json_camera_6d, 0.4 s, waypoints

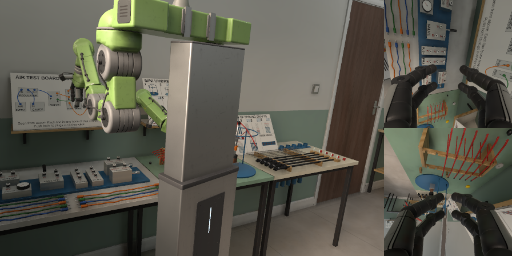R -116 3 1635, 52 60 61, -67 -15 72, 12, tips 18 -14 146, 18 14 146, -18 14 146, -18 -14 146. L -513 -117 1349, -28 82 50, -50 -57 65, 40, tips 18 28 147, 18 -28 146, -18 -28 147, -18 28 146. Base. Camera 639, 7 -97 -22
{"right": {"position": [-0.116, 0.003, 1.635], "rotation": [-0.525, 0.786, -0.327, -0.675, -0.150, 0.723], "gripper": 0.012, "thumb": [0.018, -0.014, 0.146], "index": [0.018, 0.014, 0.146], "middle": [-0.018, 0.014, 0.146], "ring": [-0.018, -0.014, 0.146]}, "left": {"position": [-0.513, -0.117, 1.349], "rotation": [-0.821, 0.067, -0.567, -0.498, -0.569, 0.654], "gripper": 0.040, "thumb": [0.018, 0.028, 0.147], "index": [0.018, -0.028, 0.146], "middle": [-0.018, -0.028, 0.147], "ring": [-0.018, 0.028, 0.146]}, "base": [0.000, 0.000, 0.000]}

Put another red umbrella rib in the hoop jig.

{"right": {"position": [-0.153, 0.134, 1.641], "rotation": [-0.601, 0.786, -0.144, -0.494, -0.224, 0.840], "gripper": 0.012, "thumb": [0.018, -0.014, 0.147], "index": [0.018, 0.014, 0.146], "middle": [-0.018, 0.014, 0.146], "ring": [-0.018, -0.014, 0.146]}, "left": {"position": [-0.513, -0.117, 1.349], "rotation": [-0.821, 0.068, -0.567, -0.498, -0.568, 0.655], "gripper": 0.040, "thumb": [0.018, 0.028, 0.147], "index": [0.018, -0.028, 0.146], "middle": [-0.018, -0.028, 0.147], "ring": [-0.018, 0.028, 0.146]}, "base": [0.000, 0.000, 0.000]}
